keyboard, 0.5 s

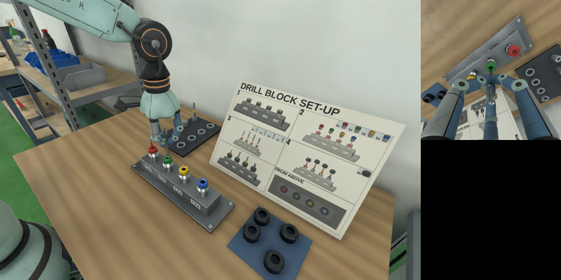R -121 323 433, 0 100 0, 28 0 96, 3, tips 0 -9 146, 8 4 147, -10 5 146. Base. Camera 481, 1 59 80, 100 -1 0

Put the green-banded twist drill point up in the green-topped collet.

> a1 f13 s1 x3
